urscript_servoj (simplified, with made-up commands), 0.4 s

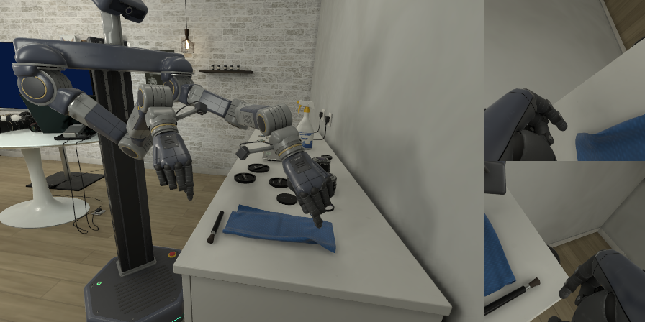R joints -60 57 47 83 -47 -81 18, 569 30 106, 5 15 -99, 98 -22 2, 13, tips 15 27 124, 15 67 126, 7 44 74, -10 40 66, -22 39 60. L joints 21 77 -68 40 50 -52 -11, 764 236 72, 18 33 -93, -90 43 -3, 28, tips 15 -17 125, 15 -77 125, 6 -44 74, -10 -40 66, -21 -39 60. Torso joints 548. Camera 1041 -164 346, -77 56 -31, 58 81 3
right: servoj([-1.0453, 0.9900, 0.8116, 1.4536, -0.8279, -1.4224, 0.3214])
right: rq_move(220)
right: set_thumb([0.015, 0.027, 0.124])
right: set_index([0.015, 0.067, 0.126])
right: set_middle([0.007, 0.044, 0.074])
right: set_ring([-0.010, 0.040, 0.066])
right: set_little([-0.022, 0.039, 0.060])
left: servoj([0.3596, 1.3356, -1.1788, 0.7056, 0.8648, -0.9088, -0.2004])
left: rq_move(181)
left: set_thumb([0.015, -0.017, 0.125])
left: set_index([0.015, -0.077, 0.125])
left: set_middle([0.006, -0.044, 0.074])
left: set_ring([-0.010, -0.040, 0.066])
left: set_little([-0.021, -0.039, 0.060])
set_torso([0.548])

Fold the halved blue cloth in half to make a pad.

right: servoj([-0.9916, 0.9898, 0.8342, 1.4977, -0.6405, -1.4482, -0.0428])
right: rq_move(221)
right: set_index([0.015, 0.066, 0.126])
right: set_little([-0.021, 0.040, 0.059])
left: servoj([0.3772, 1.3356, -1.2292, 0.8138, 0.7119, -1.0202, 0.2582])
left: set_middle([0.006, -0.044, 0.073])
left: set_little([-0.021, -0.039, 0.059])
set_torso([0.547])
